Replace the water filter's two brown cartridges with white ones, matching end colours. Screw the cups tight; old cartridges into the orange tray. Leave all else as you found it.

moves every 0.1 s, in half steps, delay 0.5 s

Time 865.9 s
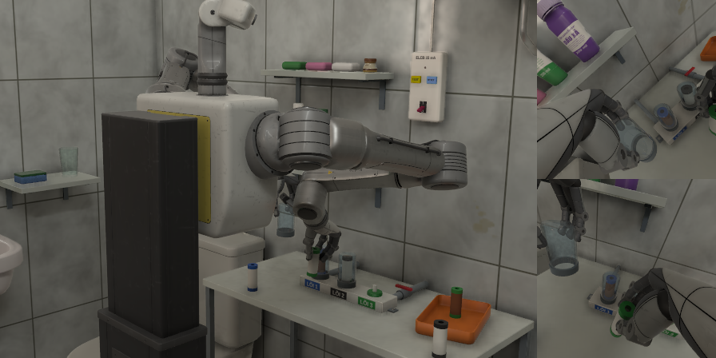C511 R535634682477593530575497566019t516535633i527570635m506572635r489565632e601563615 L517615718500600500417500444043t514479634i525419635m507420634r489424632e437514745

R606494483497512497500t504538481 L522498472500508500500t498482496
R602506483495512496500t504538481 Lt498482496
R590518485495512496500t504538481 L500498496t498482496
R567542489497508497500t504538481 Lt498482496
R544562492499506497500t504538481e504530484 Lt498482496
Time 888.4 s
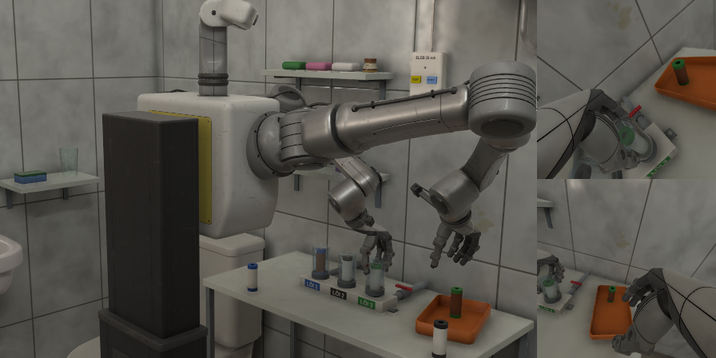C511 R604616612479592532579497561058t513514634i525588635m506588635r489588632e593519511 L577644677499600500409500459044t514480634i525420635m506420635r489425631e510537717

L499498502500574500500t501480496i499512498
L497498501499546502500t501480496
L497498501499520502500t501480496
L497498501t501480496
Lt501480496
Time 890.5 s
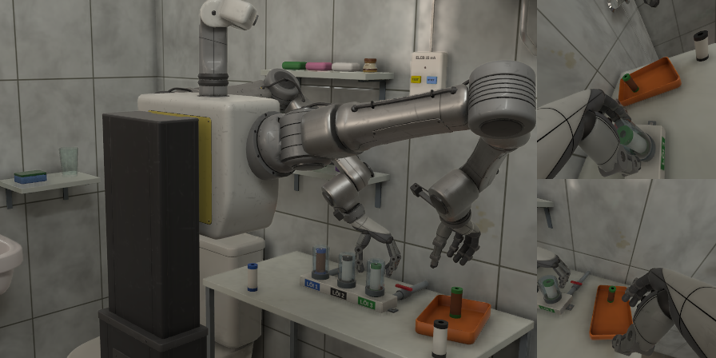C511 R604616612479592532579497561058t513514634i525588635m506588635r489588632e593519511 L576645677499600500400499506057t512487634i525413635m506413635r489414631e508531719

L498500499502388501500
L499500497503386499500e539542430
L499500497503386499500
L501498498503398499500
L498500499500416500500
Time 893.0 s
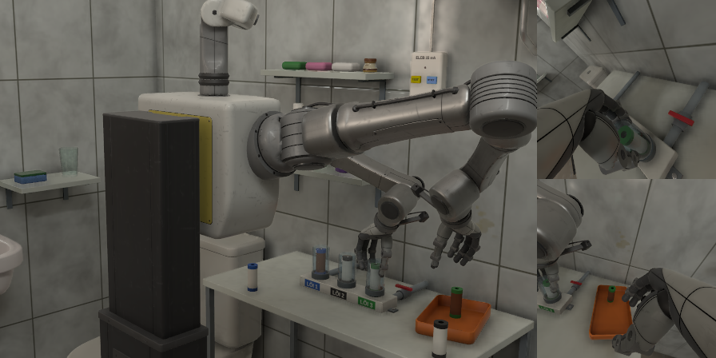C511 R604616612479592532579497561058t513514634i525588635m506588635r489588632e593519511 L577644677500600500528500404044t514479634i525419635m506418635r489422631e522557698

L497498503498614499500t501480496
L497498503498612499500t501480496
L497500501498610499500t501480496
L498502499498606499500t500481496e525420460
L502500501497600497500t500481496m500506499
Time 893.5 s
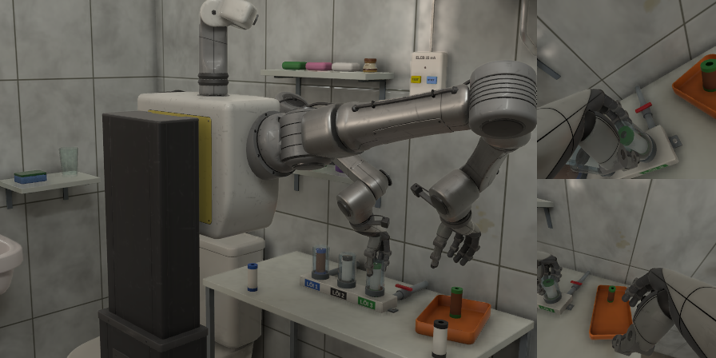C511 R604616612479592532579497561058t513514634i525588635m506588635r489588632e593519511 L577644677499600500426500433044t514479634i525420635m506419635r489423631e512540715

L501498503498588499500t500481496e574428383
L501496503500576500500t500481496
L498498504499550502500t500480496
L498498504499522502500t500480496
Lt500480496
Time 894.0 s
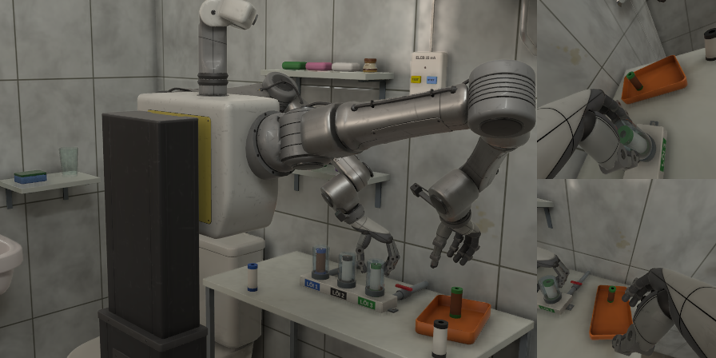C511 R604616612479592532579497561058t513514634i525588635m506588635r489588632e593519511 L577644677499600501401499517044t514479634i525419635m506418635r489423631e509528717

Lt500481496i499511498
Lt500483496i499510498
Lt500493499i499505499m500503499
L500498500t500501500i499500500m500499500
L500498500501498498500i500499500r500499500
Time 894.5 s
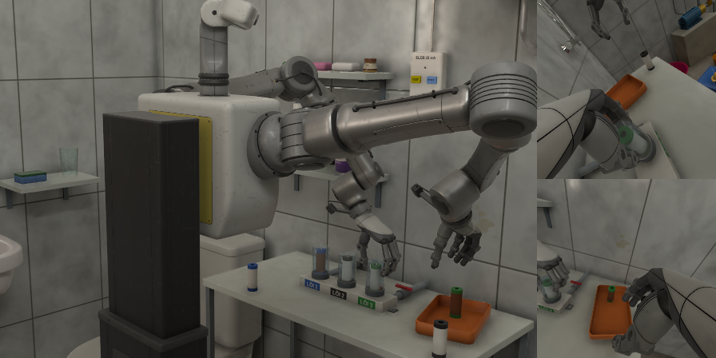C511 R604616612479592532579497561058t513514634i525588635m506588635r489588632e593519511 L577644677500600500426500567044t514479634i525419636m506418635r489423631e520519700

Li500499500m500499500
L500498500500480500500t500500499i500499500m500499500r500498500
L500498500500452500500t500501500i500498500m500498500r500497500
L499500497499426497500t499505500i500495500m500495500r500493500
L495500496500410500500t499505500m500496500r500492500
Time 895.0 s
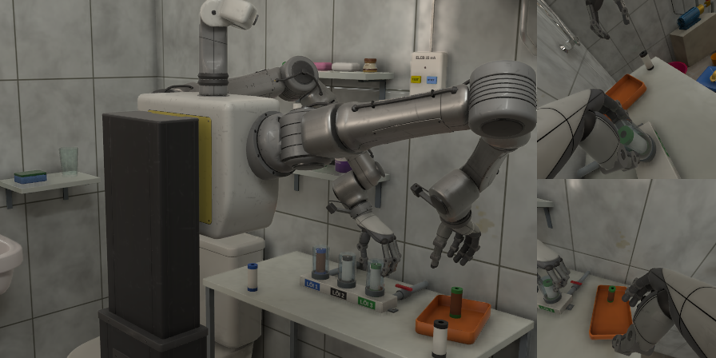C511 R604616612479592532579497561058t513514634i525588635m506588635r489588632e593519511 L577644677500600500425500567047t513481634i525418636m506417635r489423631e520519700

L492500499499400502500i500497500m500498500r500493500e441600592
L495496502500392500500t500501500e474592543
L500496500502388496500t500499500
L502498496501388498500
L500498496503386499500
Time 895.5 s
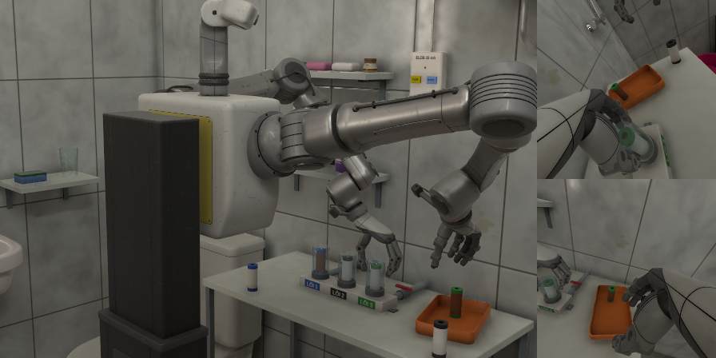C511 R604616612479592532579497561058t513514634i525588635m506588635r489588632e593519511 L578645677500600500405500533055t513485634i525414636m506414635r489418631e515521708

L499500497503386499500
L498500499503388499500
L498500499502388501500
L496500498502388501500e539542432
L497500497502388501500
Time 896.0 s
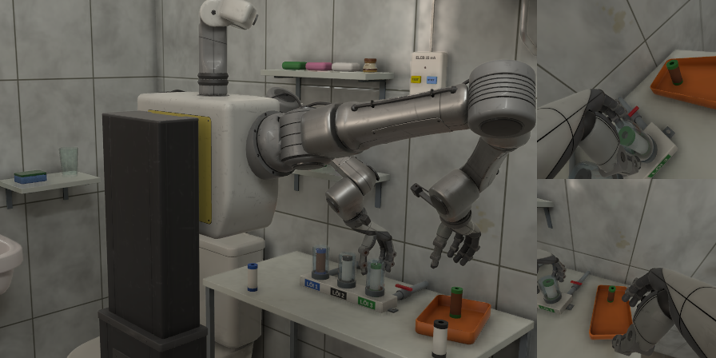C511 R604616612479592532579497561058t513514634i525588635m506588635r489588632e593519511 L577644677500600499428499431057t513486634i525413636m506413635r489413631e512544715

L499498497502396501500
L498500499500414500500
L497500501501444498500
L497500501501474498500
hold
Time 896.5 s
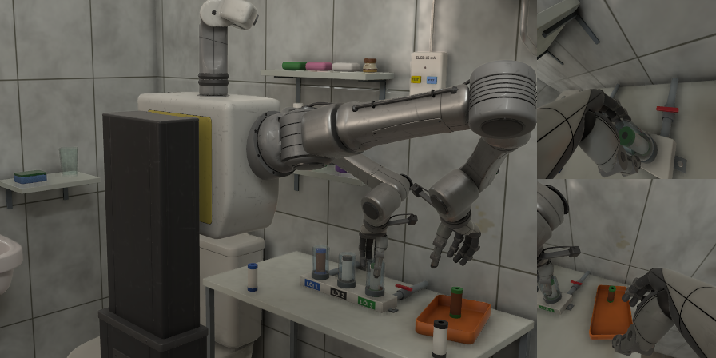C511 R604616612479592532579497561058t513514634i525588635m506588635r489588632e593519511 L577644677500600500511500401057t513486634i525413636m506413635r489413631e520554702

hold
L496498498500502500500
hold
Lt500498500i500502500m501502500r500502500
Lt501495500i500505500m501505500r500505500
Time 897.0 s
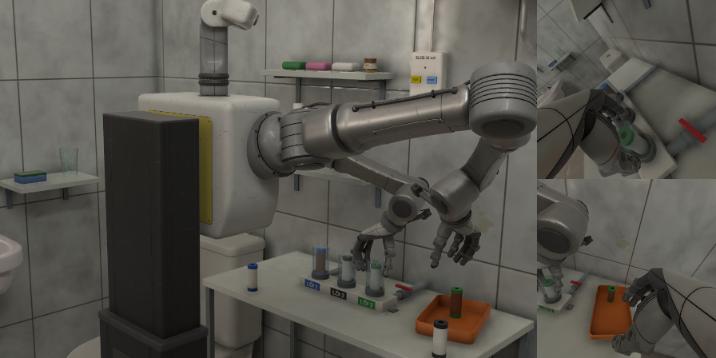C511 R604616612479592532579497561058t513514634i525588635m506588635r489588632e593519511 L577644677500600500562500421057t513486634i525413636m506413635r489413631e524561693

Lt501491500i500509500m500509500r500508500
L498498499500502500500t502490500i500510500m500507500r500510500
Lt500496500i499502500m500501500r500505500
Lt500489498i499505499m500502499
L497498501500506500500t501482496i499509498m500504498
L497498501500528500500t501481496i499511498m500505498
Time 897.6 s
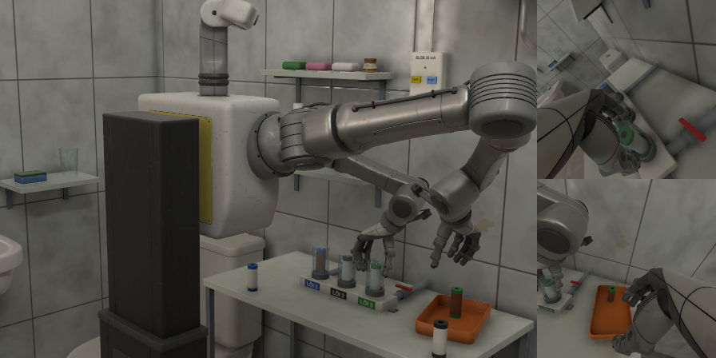C511 R604616612479592532579497561058t513514634i525588635m506588635r489588632e593519511 L577644677500600500561500421053t513484634i525415636m507415635r489414631e524562693

L497498501500556500500t501480496i499513497m500508498r500501500
L497496501501582498500t501481496r500503500
L497496501501602498500t501481496
L497498501500610500500t501480496i499512498
L497496501500612500500t501480496
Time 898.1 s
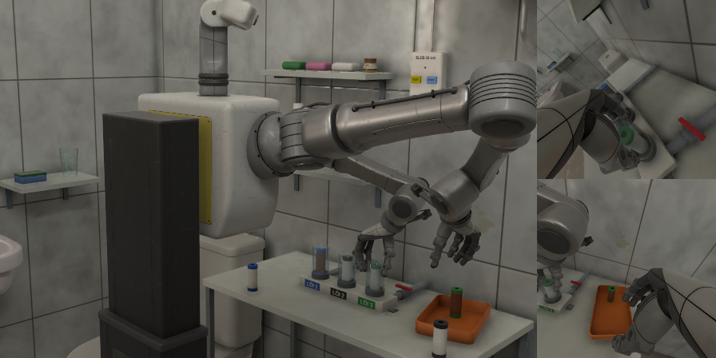C511 R604616612479592532579497561058t513514634i525588635m506588635r489588632e593519511 L577644677500600500559500420045t514479634i525418636m507418635r489422631e524561693

L497496501500612500500t501479496m500506499
L497498501500612500500t501479496
L497496501500612500500t501479496
L497496501498612499500t501479496
L497498501498614499500t501479496
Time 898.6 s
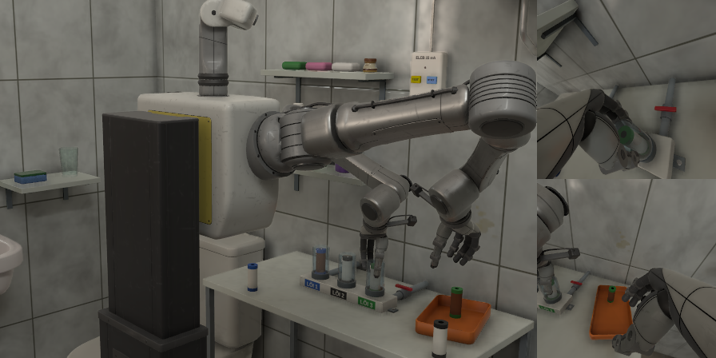C511 R604616612479592532579497561058t513514634i525588635m506588635r489588632e593519511 L577645677500600500478500402044t514479634i525419635m506419635r489425631e519547705

L497500501498612499500t501479496
L498500499498608499500t500479496
L500498500498602499500t500480496
L502496501498590499500t500480496m500507498e575430379
L499496502498576499500t500480496
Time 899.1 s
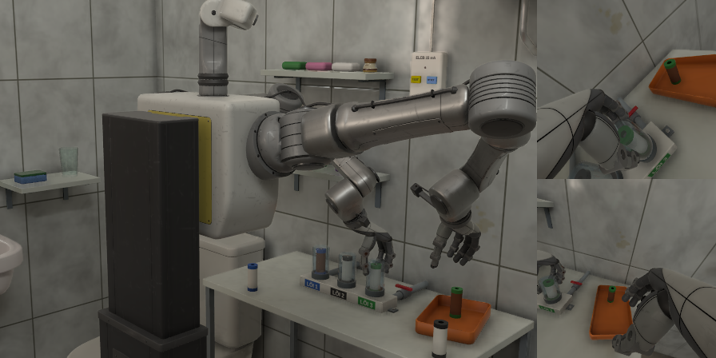C511 R604616612479592532579497561058t513514634i525588635m506588635r489588632e593519511 L577645677500600500409500458044t514479634i525420635m506419635r489425631e511538717

L497496501499548502500t500479495
Lt500479495
Lt500479496
Lt500480496
Lt500480496
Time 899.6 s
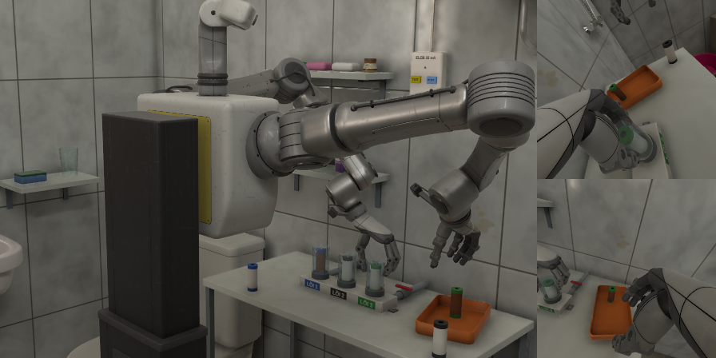C511 R604616612479592532579497561058t513514634i525588635m506588635r489588632e592519511 L577645677501600500413500550044t514480634i525420635m506420635r489425631e517520705

Lt500480496
Lt500480496
L501496498t499480496
Lt499480496
Lt499479496
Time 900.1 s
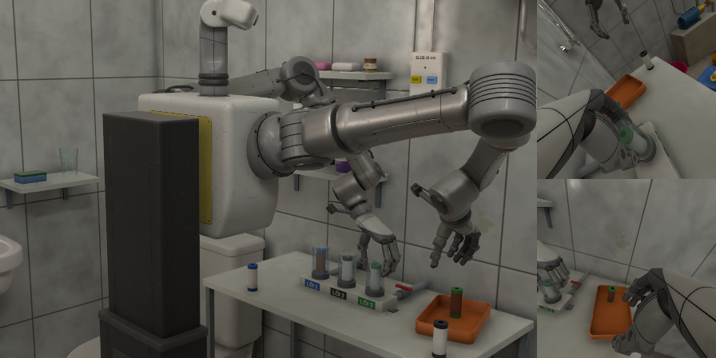C511 R604616612479592532579497561058t513514634i525588635m506588635r489588632e592519511 L577645677500600500425500567044t514479634i525419636m506419635r489425631e520519699

Lt499479495m500506499
Lt499479495
Lt499487498i499507499m500503499
Lt500498500i500501500m500501500
Lt500501500i500499500m500499500r500499500
hold
L497498501500490500500i500499500m500498500r500498500
L498498499501464498500t500499500i500498500r500498500
L499498497499436497500t500503500i500495500m500495500r500495500
L497500497498416499500t499504500i500495500m500495500r500491500e438556604
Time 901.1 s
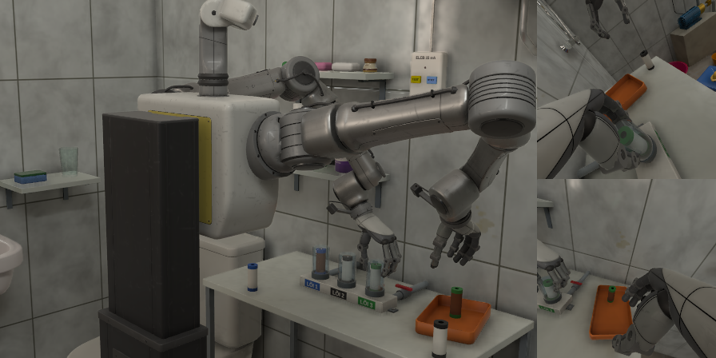C511 R604616612479592532579497561058t513514634i525588635m506588635r489588632e592519511 L577644677500600500425500567046t513482634i525419636m506419636r489425631e521519698

L492500499499402502500r500491500e436592604
L495498502500394500500r500493500e458596565
L499494502501390498500t500499500
L501496498503386499500
L499498497503386499500
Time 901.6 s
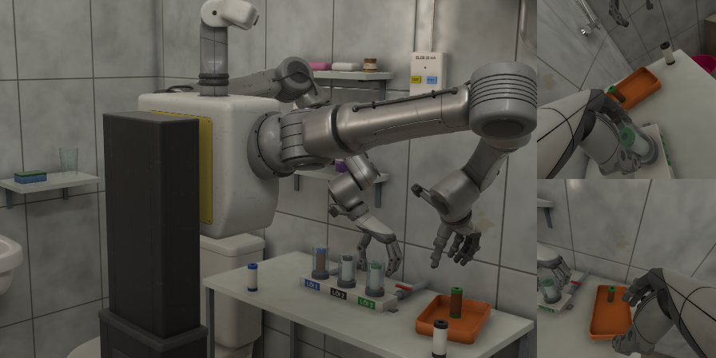C511 R604616612479592532579497561058t513514634i525588635m506588635r489588632e593519511 L578644676500600500408500539054t513486634i525416636m506416636r489421631e517520705

L499500497503386499500
L497500501503386499500
L496498500502388501500
L496498498502388501500
L496498498502386501500e538546429
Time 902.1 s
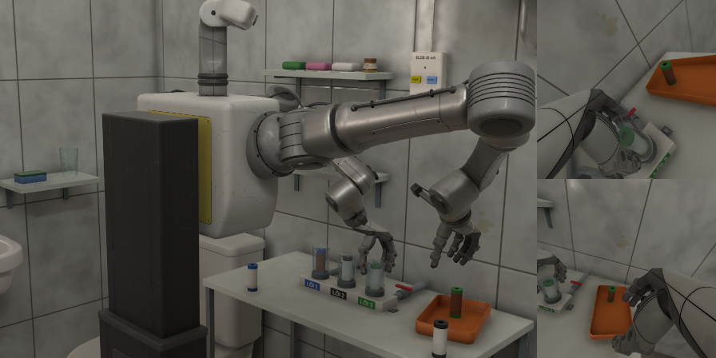C511 R604616612479592532579497561058t513514634i525588635m506588635r489588632e592519511 L577644677499600499416499446057t513486634i525413636m506413636r489413631e510540718

L499500497502392501500
L498500499500408500500
L496500500500430500500
L496498500500462500500
hold
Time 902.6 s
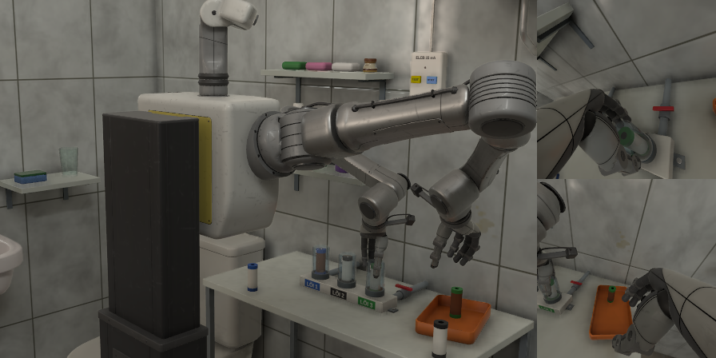C511 R604616612479592532579497561058t513514634i525588635m506588635r489588632e593519511 L577644677500600499503499400056t513486634i525413636m506413636r489412631e520553703

hold
hold
L497498501
hold
L497498503
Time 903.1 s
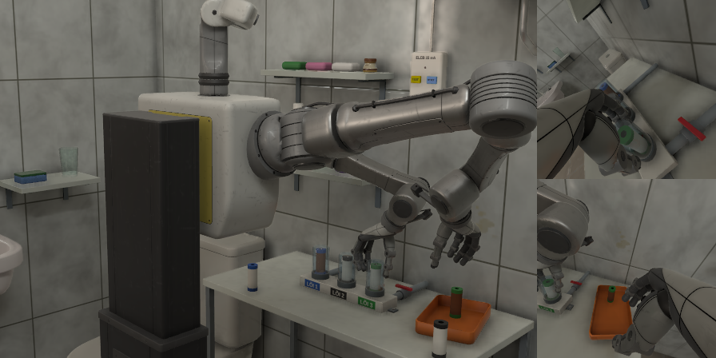C511 R604616612479592532579497561058t513514634i525588635m506588635r489588632e593519511 L577644677500600499561500421056t513486634i525413636m506413636r489412631e524561693

hold
hold
L496500500i500501500m500501500
Lt501496500i500504500m500504500r500504500
Lt501493500i500508500m500508500r500507500
Lt502490500i500510500m500510500r500510500
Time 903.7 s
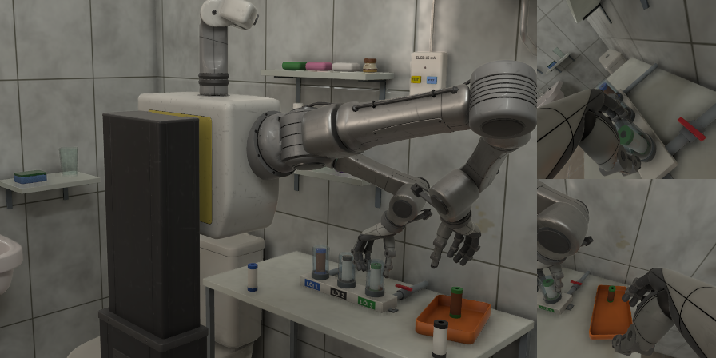C511 R604616612479592532579497561058t513514634i525588635m506588635r489588632e593519511 L577644677500600500561500421056t513486634i525413636m506413636r489412631e524561693

Lt501495500i500506500m500506500r500505500
L497496501501502498500t500497499i499502499m500501499r500505500
L498498499501506498500t501488497i499506498m500503498r500503500
L498498499500528500500t501480496i499510498m500505498
L498496499500554500500t501479496i499511498m500506498
L497496501500582500500t501480496i499513498m500507498r500501500
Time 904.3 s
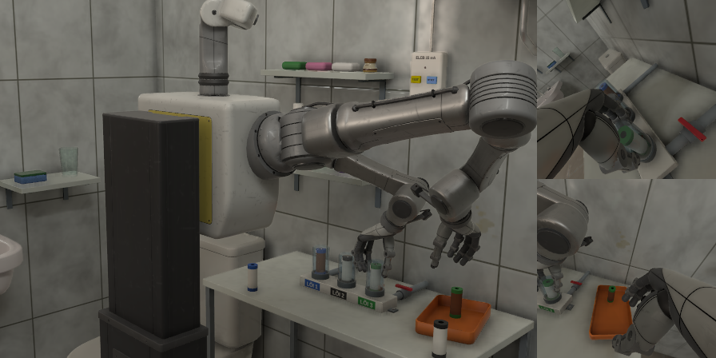C511 R604616612479592532579497561058t513514634i525588635m506588635r489588632e593519511 L577645677500600500561500421046t513481635i525419636m506419636r489419631e524561693

L497496501500602500500t501480496m500508498r500501500
L497496501500610500500t501480496
L497496501501612498500t501480496r500501500
L497498501500612500500t501479496e462456560
L497498501500612500500t501479496m500506499
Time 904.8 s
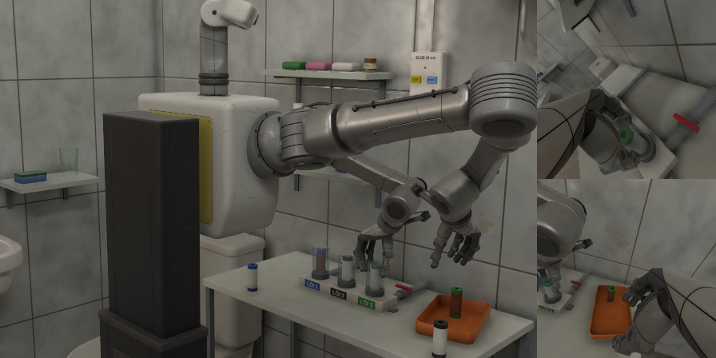C511 R604616612479592532579497561058t513514634i525588635m506588635r489588632e593519511 L577645677500600500537500407044t514479634i525419635m506419635r489424631e523556698

L497498501498612499500t501479496
L497498501498612499500t501479496
L497498503498612499500t501479496e463456539
L497498501498612499500t501479496e489440506
L497500501498610499500t501479495m500507498
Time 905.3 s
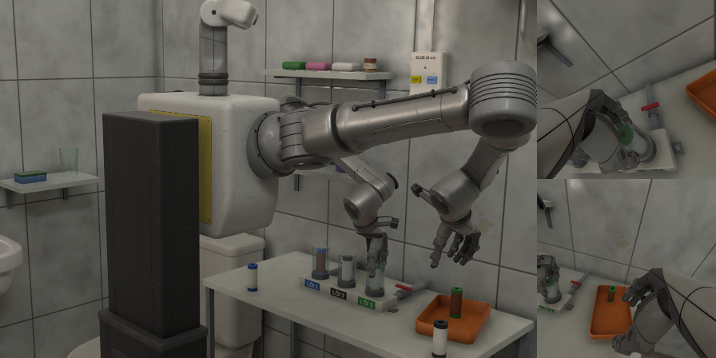C511 R604616612479592532579497561058t513514634i525588635m506588635r489588632e593518511 L577645677500600500441500419044t514480634i525420635m506420635r489426631e515543712

L499500502498606499500t501480495
L499498502498590499500t501480496e574436383
L499496502500572500500t500480496
L498496504499544502500t500479496
Lt500479496
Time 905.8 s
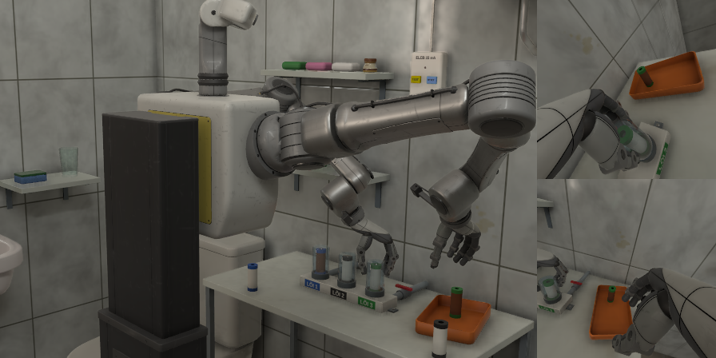C511 R604616612479592532579497561058t513514634i525588635m506588635r489588632e593519511 L577645677499600501400499509044t514479634i525420636m506419636r489426631e510528716

Lt500479496
Lt500480496
Lt500485497i499511498m500506499
Lt500494499i500504499m500503499
Lt500501500i500499500m500499500
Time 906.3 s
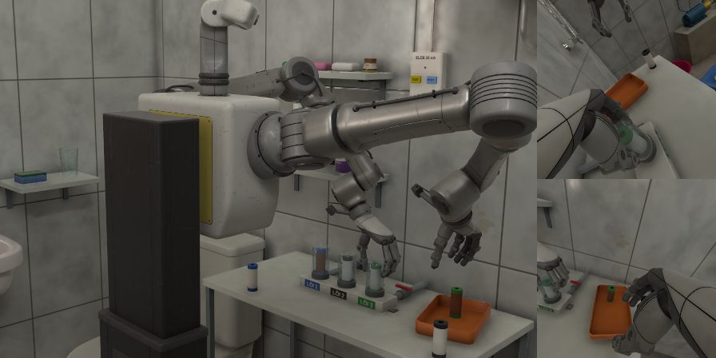C511 R604617612479592532579497561058t513514634i525588635m506588635r489588632e593519511 L577645677500600500426500567044t514480634i525420636m506419635r489426631e520519699

Lr500499500
L500498500500496500500t500501500i500499500m500499500r500498500
L498498499500474500500m500499500
L498498499501448498500t500502500i500498500m500497500r500497500
L497500497501424498500t499505500i500495500m500495500r500493500
L495502496500410500500m500497500r500490500e427582615
L493498501499400502500i499497500r500491500e440606590
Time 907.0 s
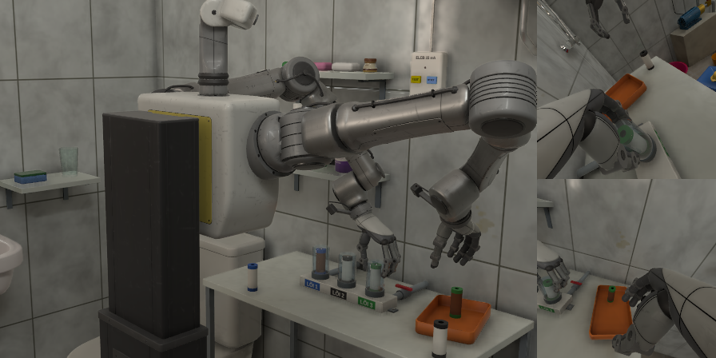C511 R604616612479592532579497561058t513514634i525588635m506588635r489588632e593519511 L577645677500600500425500567047t513481634i526418636m506417636r489426631e520519699

L497496503501394498500t500501500
L500496500501388498500t500499500e510570491
L502498496501388498500
L502498496503388499500
L499500497503388499500
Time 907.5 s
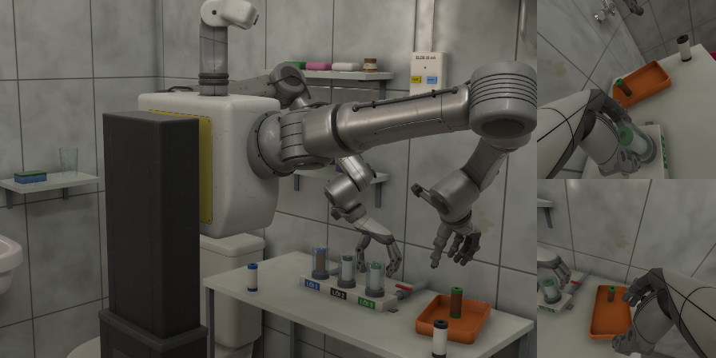C511 R604616612479592532579497561058t513514634i525588635m506588635r489588632e593519511 L577645677499600500401499513057t513486634i525413636m506413636r489416631e508533720

L496500498503386499500
L498500499502388501500
L499500497502388501500e540546428
L499500497502388501500
L499500497502398501500
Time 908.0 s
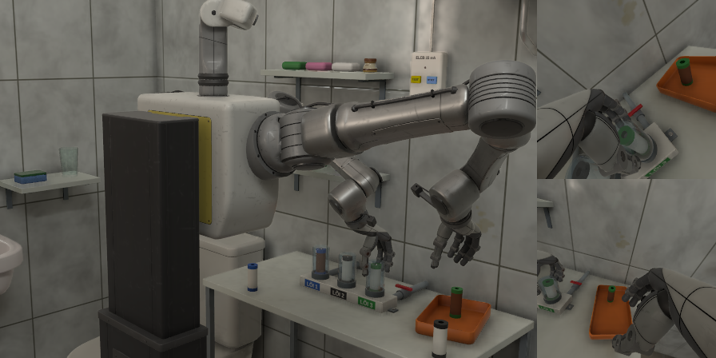C511 R604616612479592532579497561058t513514634i525588635m506588635r489588632e593519511 L577645677500600499437499423056t513486634i525413636m506413636r489413631e514548712

L498500499502418501500
L496498500501446498500
L496498500501476498500
hold
hold
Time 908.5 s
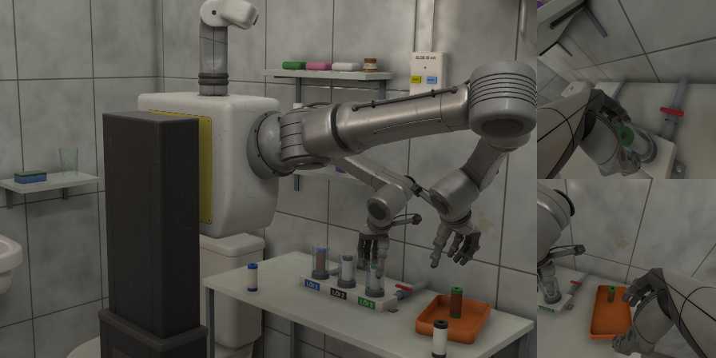C511 R604616612479592532579497561058t513514634i525588635m506588635r489588632e593519511 L577645677500600500533500405056t513486634i525413636m506413636r489413631e523560696

hold
hold
L498498499
hold
hold
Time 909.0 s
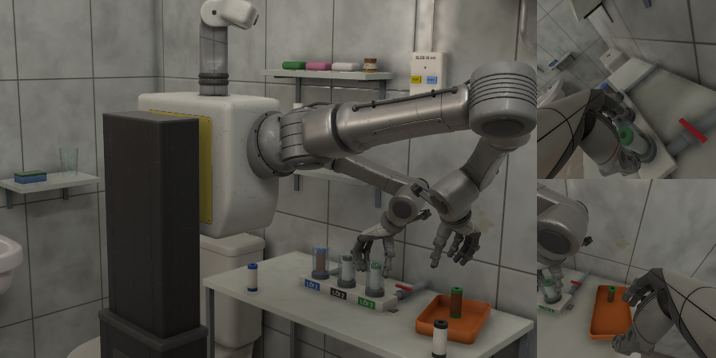C511 R604616612479592532579497561058t513514634i525588635m506588635r489588632e593519511 L577645677500600500562500421056t513486634i525413636m506413636r489413631e524563693

Lm500501500
Lt501496500i500504500m500504500r500504500
L498498499500502500500t501493500i500507500m500508500r500507500
Lt502490500i500510500r500510500
Lt501496500i500505500m500502500r500505500
Lm500502499r500505500
L496498498500506500500t500491498i500506498m500504498
L496498498500526500500t501483497i499510498m500507498
L498498499500550500500t501480496i499511498m500507498
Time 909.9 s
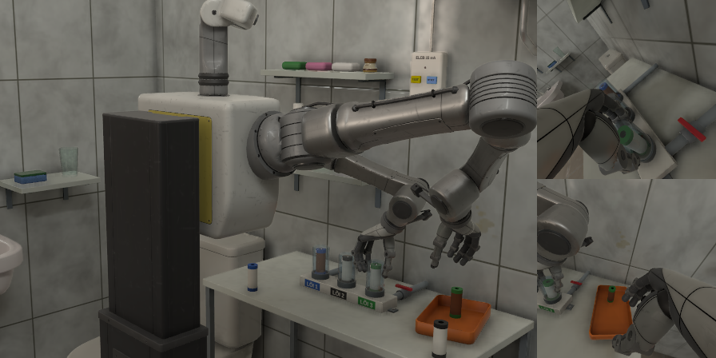C511 R604616612479592532579497561058t513514634i525588635m506588635r489588632e593519511 L577645677500600500561500421047t513481634i525417636m506418636r489418631e524563693

L497498501498574499500t501480496i499512498m500508498r500501500
L497498501498590499500t501480496
L497498501500598500500t501481496m500509498r500501500
L497498501500600500500t501480496e476458549
L497498501500600500500t501480496m500508499
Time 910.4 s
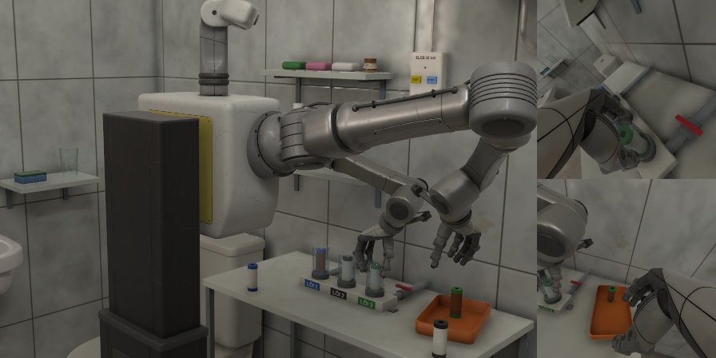C511 R604616612479592532579497561058t513514634i525588635m506588635r489588632e593519511 L577645677500600500545500411044t514479634i525419635m506418635r489424631e523560695

L497498501500598500500t501480496
L497498501498598499500t501480496
L497498501498600499500t501480496
L497498501498600499500t501480496
L497498503498598499500t501480496
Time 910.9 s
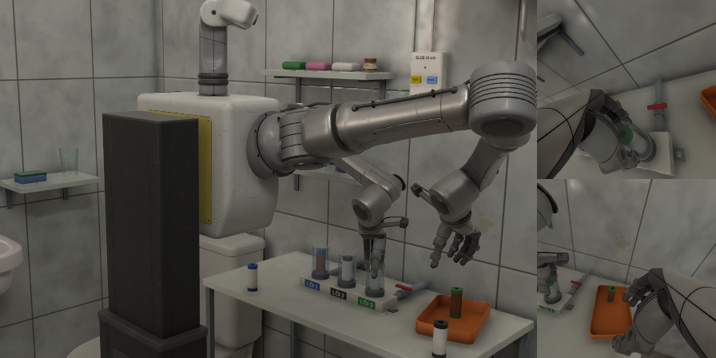C511 R604616612479592532579497561058t513514634i525588635m506588635r489588632e593519511 L577645677500600500469500405043t514479634i525420635m506419635r489425631e519551705

L498498504498586499500t501480496m501507498
L499498502499568497500t501480496
L500498500498538499500t501480496
L500496500498514499500t501480496
L500498500498504499500t501480496
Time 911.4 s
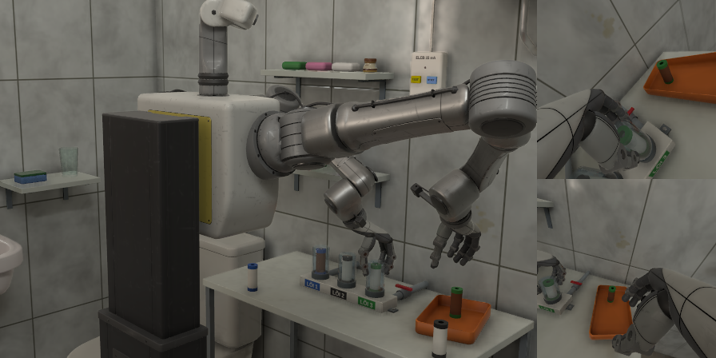C511 R604616612479592532579497561058t513514634i525588635m506588635r489588632e593519511 L577645677499600501404499473044t514479634i525420635m505419636r489425631e508538719

Lt501480496
Lt501475494i499515497m501507498
Lt503461487i498523494m501512496
Lt504455483i498526493m501514496
L500498500500504500500t504454482i498528492m501516495r500501500
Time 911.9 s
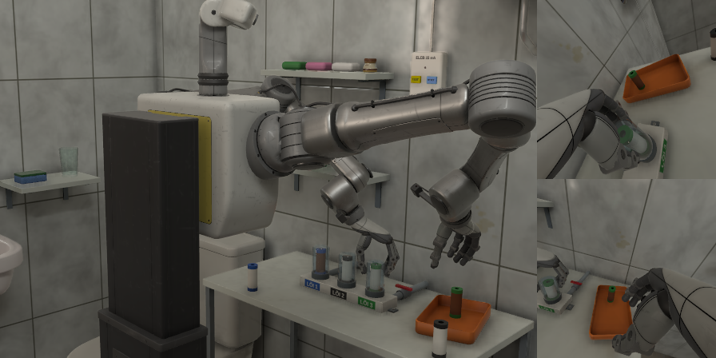C511 R604616612479592532579497561058t513514634i525588635m506588635r489588632e593519511 L577645677500600500400500504043t514479634i525420635m505420636r489425631e506534721

L500498500500506500500t504454482r500502500
L500498500500518500500t504455482
L500498500500530500500t504455482
L500498500500538500500t504455482i498529491
L501498498498540499500t504455482
L498498495498536499500t504455482
